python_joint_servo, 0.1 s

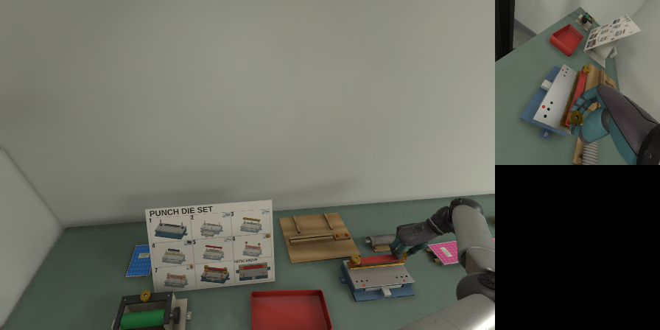R joints 71 88 66 33 -39 101 -125, 433 -442 102, -1 0 -100, 10 99 0, 19, tips 12 29 124, 24 62 125, 5 64 125, -10 43 56, -22 41 51. Torso joints 769. Base. Camera 28 142 849, 79 -8 -61, -10 -100 0
arm.servo_j([1.237, 1.535, 1.155, 0.573, -0.675, 1.757, -2.173])
arm.gripper.move(0.019)
arm.move_thumb(0.012, 0.029, 0.124)
arm.move_index(0.024, 0.062, 0.125)
arm.move_middle(0.005, 0.064, 0.125)
arm.move_ring(-0.010, 0.043, 0.056)
arm.move_little(-0.022, 0.041, 0.051)
torso.move(0.769)
base.move(0.000, 0.000, 0.000)

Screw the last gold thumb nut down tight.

arm.servo_j([1.431, 1.487, 1.174, 0.866, -0.590, 1.410, -1.762])
arm.gripper.move(0.004)
arm.move_thumb(0.019, 0.067, 0.106)
arm.move_index(0.020, 0.043, 0.117)
arm.move_middle(0.005, 0.043, 0.115)
